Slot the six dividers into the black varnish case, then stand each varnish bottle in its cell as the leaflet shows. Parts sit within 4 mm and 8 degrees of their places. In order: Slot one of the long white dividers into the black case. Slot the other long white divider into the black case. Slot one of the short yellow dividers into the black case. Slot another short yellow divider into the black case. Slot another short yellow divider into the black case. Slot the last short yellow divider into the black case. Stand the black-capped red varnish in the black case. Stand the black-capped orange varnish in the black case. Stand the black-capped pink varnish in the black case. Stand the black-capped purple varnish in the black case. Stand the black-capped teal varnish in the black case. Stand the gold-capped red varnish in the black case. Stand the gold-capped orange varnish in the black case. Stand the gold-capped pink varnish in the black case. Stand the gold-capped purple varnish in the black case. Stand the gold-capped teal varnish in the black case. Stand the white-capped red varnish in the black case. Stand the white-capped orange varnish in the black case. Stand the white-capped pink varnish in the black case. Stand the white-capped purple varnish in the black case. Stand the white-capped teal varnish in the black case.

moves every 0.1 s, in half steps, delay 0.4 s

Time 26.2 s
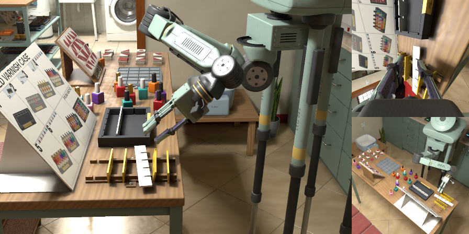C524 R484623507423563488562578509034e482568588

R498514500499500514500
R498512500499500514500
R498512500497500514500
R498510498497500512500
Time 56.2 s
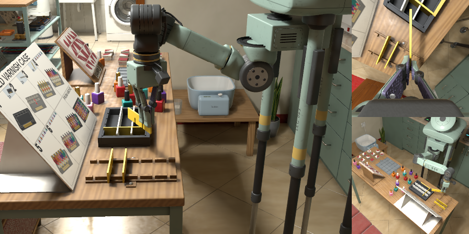C524 R480609500500600499581501559003e482569588

R489500555500464500500
R489500555500464500500
R489500555502462500500
R489500555502464500500
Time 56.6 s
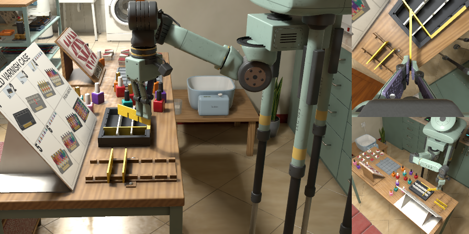C524 R478609512500600499561501579003e480573600

R489500557502464500500e509502552
R489500557500462500500e517490555
R491500553500464498500e515496551
R491504551500466498500e517496547
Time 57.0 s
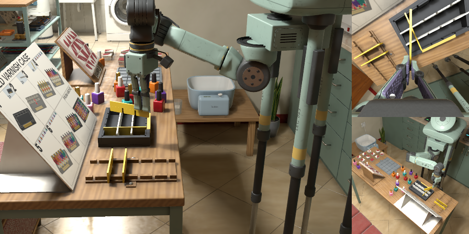C524 R476609524500600499538501593003e479577610

R493516543502470500500e517496543
R494530532500478500500e512506537
R495538518500488500500e501520524
R496538508e497522512
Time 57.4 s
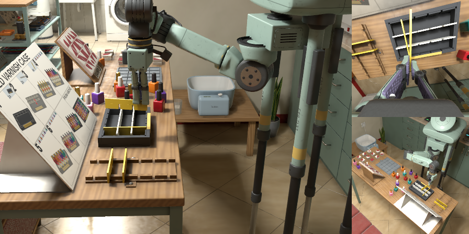C524 R473609536500600499512501599003e482577621

R500528502
R500516500
R500508500
hold
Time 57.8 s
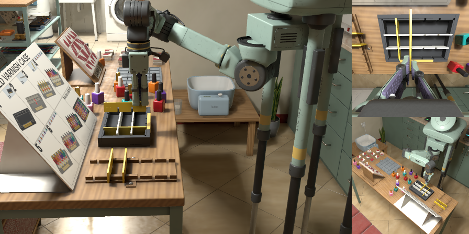C524 R472614543500600500495501600003e484579629

R500502500
hold
hold
R502506500492498500500
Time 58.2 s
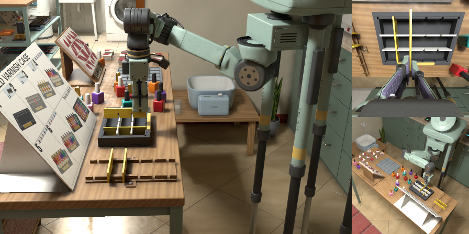C524 R472618543500600500495500600003e484581630

R504510502484498499500
R502512506478500499500
R500510506478500499500
R498506504486500499500
R496504500
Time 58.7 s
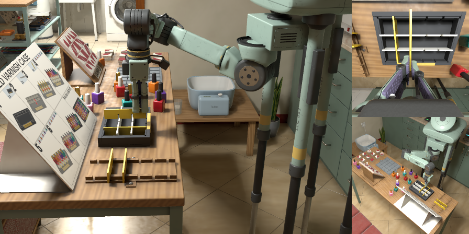C524 R472619543500600498495502600003e484582631

R498506498
R500508500500500502500
R502508500
R500508500
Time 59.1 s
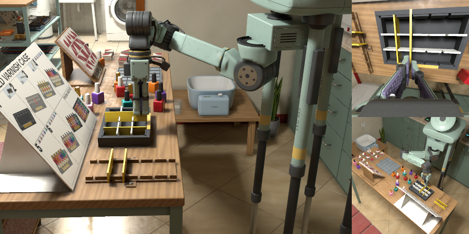C524 R472621544501599484494516599003e486589639

R500506500
R502504502500500498500
R502502504
R500502506
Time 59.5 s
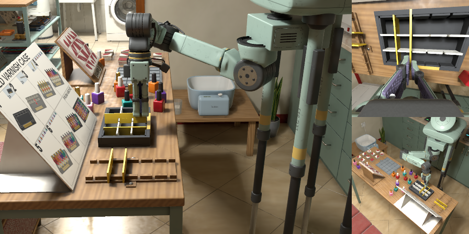C524 R472623544500599484494516599003e486590639

R500502504506500498500
R500502500512500499500
R502504494522500501500
R501506490528500502500
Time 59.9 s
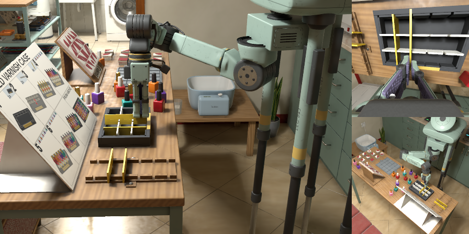C524 R472623544500599483494516598003e486590639

R502504492522500501500
hold
hold
R500506500
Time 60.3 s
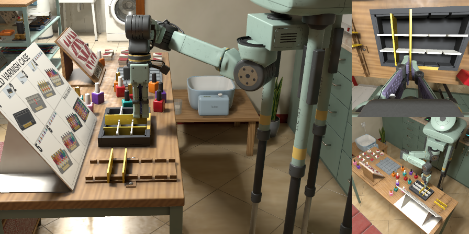C524 R472624544500600491494509599003e484587635

R500512498
R500516498
R500516500
R500512500
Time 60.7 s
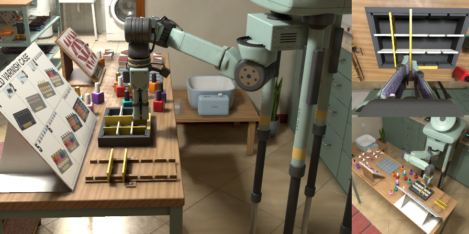C524 R472624543500600501494499600003e483583630

R500508500500500500510
hold
hold
hold
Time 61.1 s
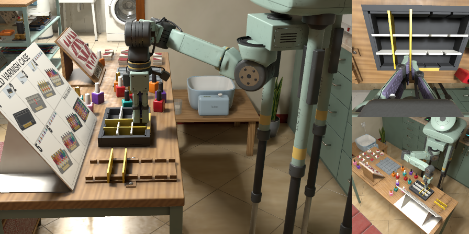C524 R472627543500600501494499600003e483585630

R500498500
R500480498
R498458496500502500500
R499440488500508500500
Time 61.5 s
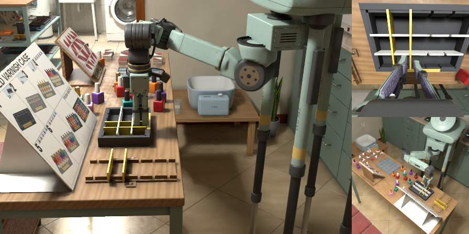C524 R472628543500600501494499600016e483585630

R499438476500516500500
R496456464500526500500
R495476452500532500500
R495492446500536502500
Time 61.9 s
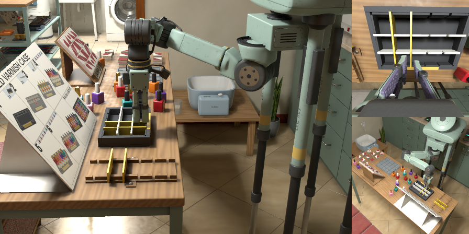C524 R472624543500600501495499600016e483583629

R496498442500538502500
R497500444500538500500
R495500444498538500500
R495502444498538502500
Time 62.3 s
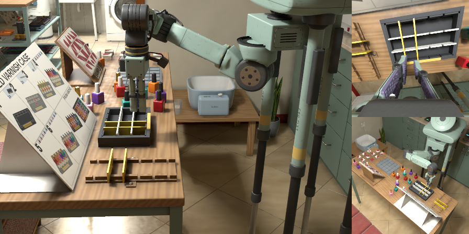C524 R471614535500600501512499599016e483576621

R497500444500538502500
R496500442500538500500
R494500440498538500500
R495500444498538502500e495508448
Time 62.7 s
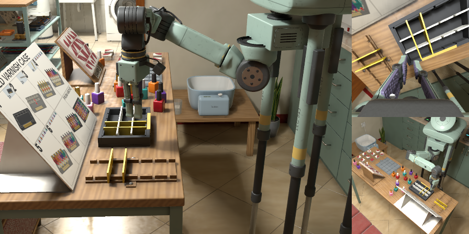C524 R470614523501600501539499592016e481572610

R497500444498538502500e493514444
R496502442498538502500
R494500442500538502500
R497500444500538500500
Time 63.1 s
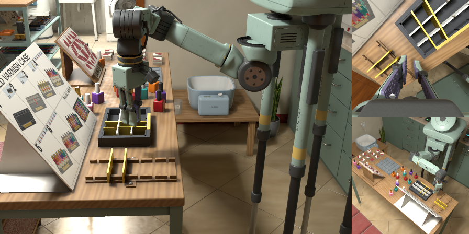C524 R469614511501600501563499577016e481569598

R496500442498538500500
R495500444498538502500
R494500442498538502500
R497500444500536502500
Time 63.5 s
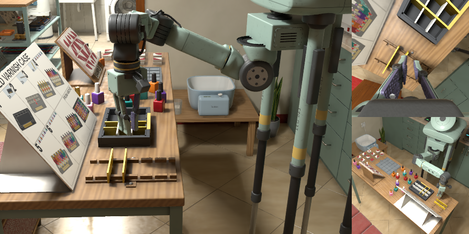C524 R468614499500600501582499557016e481571586

R497500444500536500500
R497502452498532500500
R498506462498526502500
R499516476498516502500
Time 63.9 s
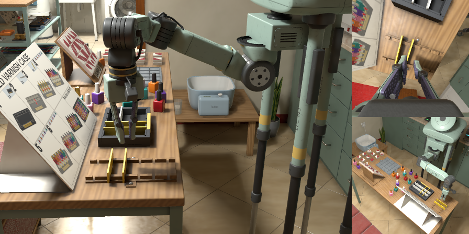C524 R468614487500600500595500532016e484570574

R499524486500508502500
R498524496
R500516500
R500508500
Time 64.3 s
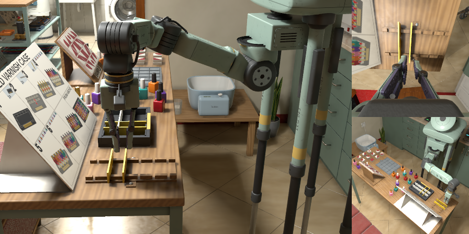C524 R467614477500600500600500509016e487572563

R500504500
hold
hold
hold
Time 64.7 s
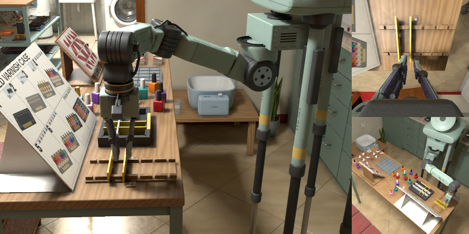C524 R467619475500600500600500505016e487573562

R500512500
R500524500
R500536500
R500540500
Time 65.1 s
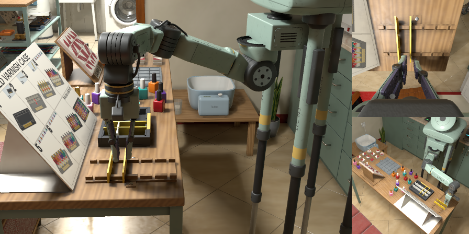C524 R467619475500600500600500505016e487574562

R500534500
R500526500
R500514502
R500506500
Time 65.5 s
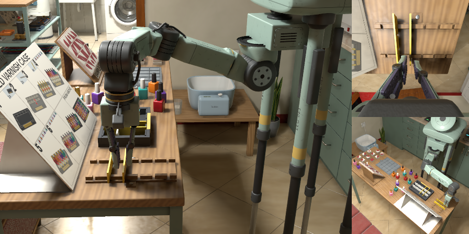C524 R467625475500600500600500505016e486575562

hold
R500500500498500498484
R500500500
R500500500500500500500
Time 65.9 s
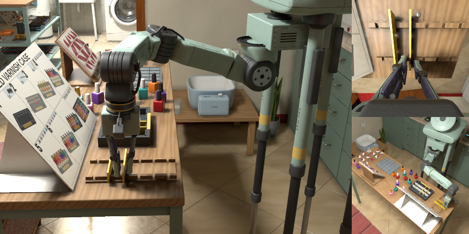C524 R467630475500600500600500505016e484578563

hold
hold
hold
hold
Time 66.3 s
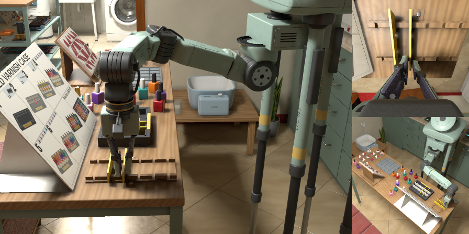C524 R467630475500600499600500505006e484578564

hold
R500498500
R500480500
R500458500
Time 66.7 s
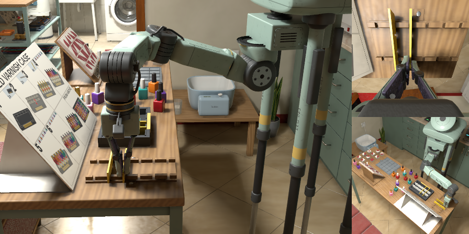C524 R467630475500600500600500505003e484578563

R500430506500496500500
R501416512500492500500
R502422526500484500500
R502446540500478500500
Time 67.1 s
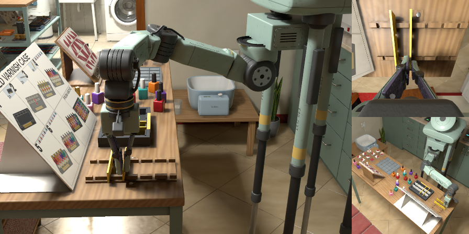C524 R467627475500600500600500505004e484577563

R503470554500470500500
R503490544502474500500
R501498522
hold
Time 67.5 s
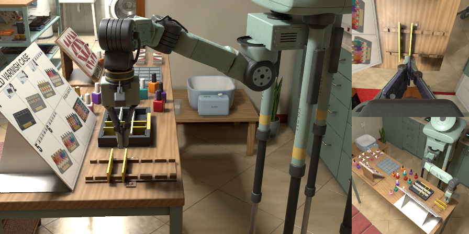C524 R467611479500600499599500514000e487571564

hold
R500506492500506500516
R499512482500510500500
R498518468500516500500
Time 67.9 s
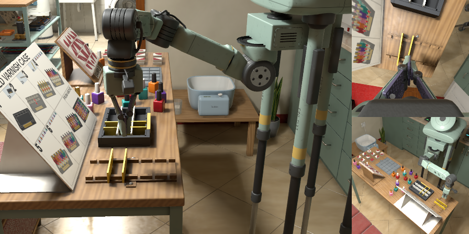C524 R468609486500600500596501527000e485568572

R498522460500522500500
R498524462500524500500
R498522468500520500500
R497524478500512500500
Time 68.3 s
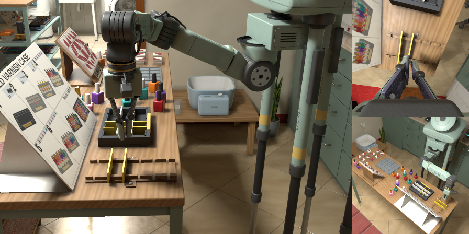C524 R467610483500600500597500522009e485569571

R499524488498506500500
R500520496
R500514500
R500508500
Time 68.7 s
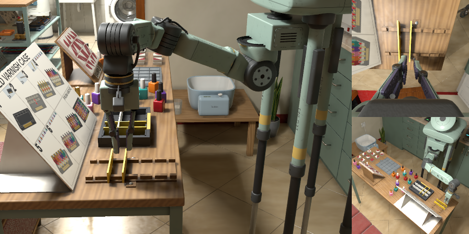C524 R467615476500600500600500507016e487572563

R500506500
hold
hold
hold
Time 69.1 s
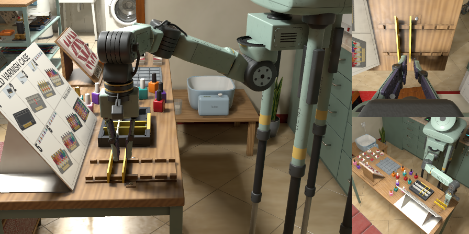C524 R467619475500600500600500506016e486574562

R500510500
R498524502502502500500
R498536502
R500540500500502500500
R500534500
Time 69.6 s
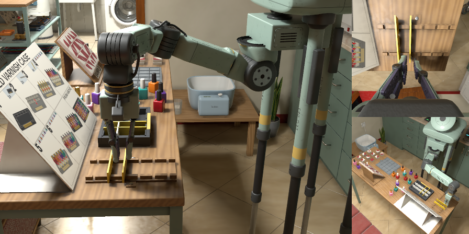C524 R467620475500600499600500506016e486574562

R498526500
R500514500
hold
R500502500
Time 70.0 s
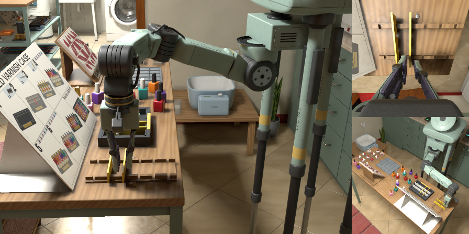C524 R467627475500600500600500504016e485577563

R500500500500500500484
hold
R500500500
hold
hold
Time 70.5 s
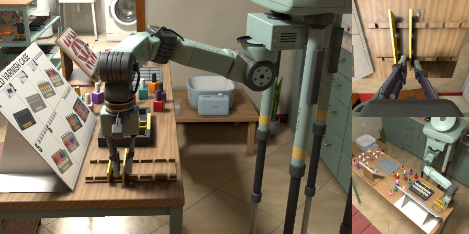C524 R467630475500600500600500504016e484578563

hold
hold
hold
R500496500
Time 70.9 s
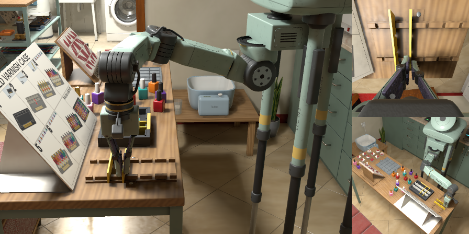C524 R466630475500600500600500504003e484578563

R500480500
R500458500
R500430506500496500500
R501416512500492502500
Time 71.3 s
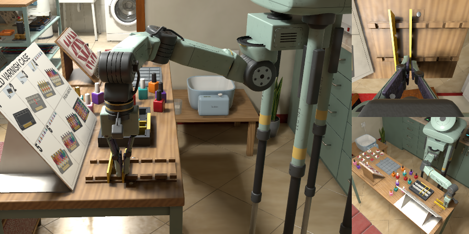C524 R466630475500600500600500504003e484578563

R504422526500484500500
R502444540500478500500
R501470554500470500500
R504488562502464500500
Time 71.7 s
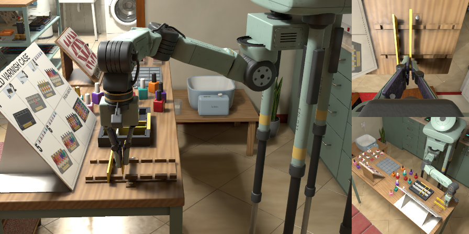C524 R466622476500600500600500505003e486575563

R504498564502462498500
R504500564502462498500
R504500564500464498500
R504500564500464500500
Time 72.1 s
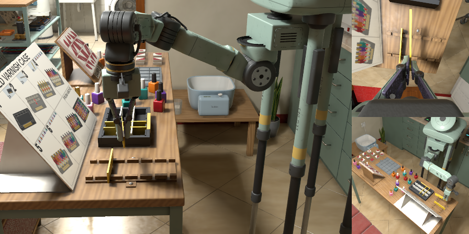C524 R467609483499600499598501521003e486569570

R504500566502462500500
R504500566502462498500
R504500564502462498500
R504500564500462498500
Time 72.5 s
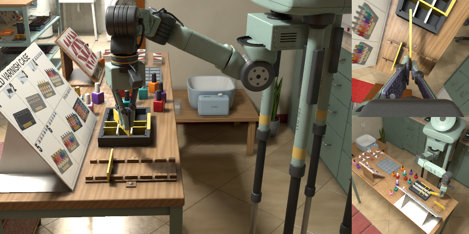C524 R468609497499600499588501547003e483569584

R504500564500462500500
R504500564502464500500
R504500564502462500500
R504500564502462498500
